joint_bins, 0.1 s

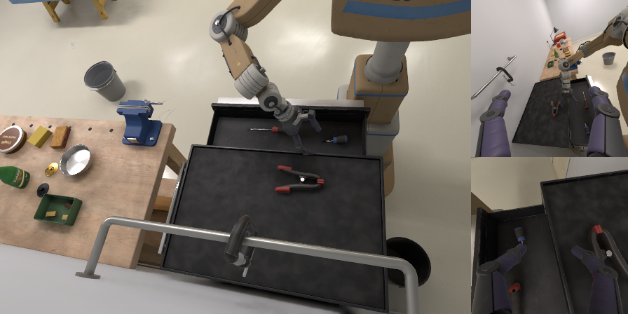R joints 32 55 -46 103 -62 -3 131, 351 -236 177, 14 58 -80, 97 -24 -1, 75, tips 0 -46 146, 0 45 146. L joints 130 50 -94 145 -21 -6 -160, 275 5 623, 27 -92 -29, -92 -15 -36, 126, tips 0 75 146, 0 -74 147. Torso joints 724. Camera 806 -251 1029, -39 -25 -89, -17 97 -20

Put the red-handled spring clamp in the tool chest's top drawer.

144 119 124 104 119 131 117 152 128 128 128 128 128 128 128 128 128 128 128 128 128 255 128 128 128 128 128 128 128
